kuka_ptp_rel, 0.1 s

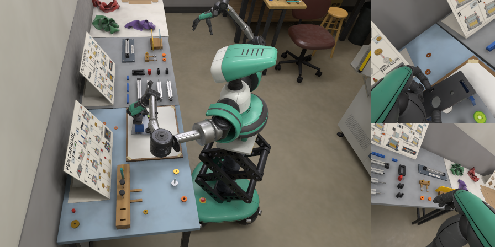R joints 123 93 -69 105 -87 97 -168, 404 -459 329, 0 1 -100, 100 0 0, 96, tips 15 -12 123, 21 106 124, 4 106 125, -13 107 122, -28 104 102. L joints 108 54 -98 117 62 -77 93, 530 157 84, -4 -19 -98, -91 -40 11, 27, tips 16 -19 107, 16 -76 108, 6 -45 62, -10 -43 56, -22 -42 50. Torso joints 200. Base. Camera -90 1158 1286, 22 -64 -73, -92 -38 6

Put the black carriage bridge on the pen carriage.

L: PTP_REL {A1 -0.25, A2 0.16, A3 0.24, A4 -0.48, A5 0.94, A6 0.37, A7 -0.47}
L: GRIP(12.0)
